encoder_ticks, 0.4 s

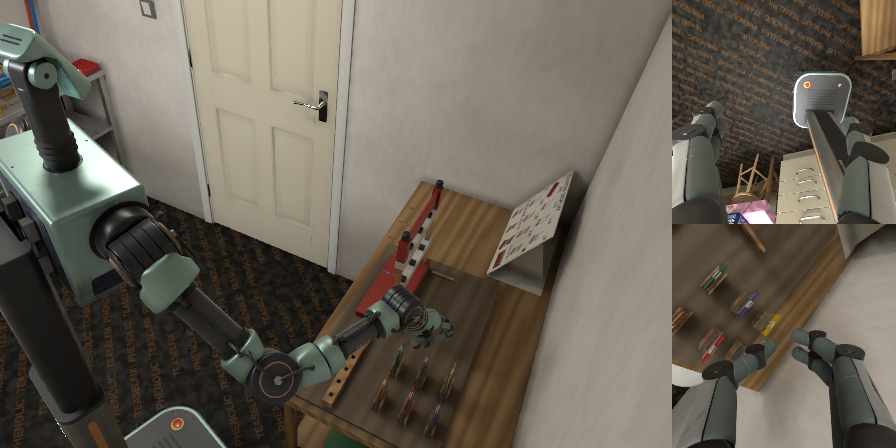R joints 14 46 78 39 -62 16, 592 -575 277, 54 -16 -82, 75 -34 56, 16, tips 0 -17 145, 12 16 146, -12 16 146. L joints -32 4 135 1 -103 89, 243 255 185, 0 4 -100, -5 -100 -4, 126, tips 0 75 145, 12 -74 147, -12 -74 147. Torso joints 916. Base. Camera -169 -917 1329, 55 51 -66, 71 -70 5
2210,2574,2941,2496,1342,2227,16,0,-17,145,12,16,146,-12,16,146,1687,2091,3581,2057,876,3065,126,0,75,145,12,-74,147,-12,-74,147,916,0,0,2048

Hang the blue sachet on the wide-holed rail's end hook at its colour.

2108,2613,2919,2541,1472,2434,16,0,-17,145,12,15,146,-12,15,147,1688,2091,3581,2056,875,3065,126,0,75,145,12,-74,147,-12,-74,147,916,0,0,2048
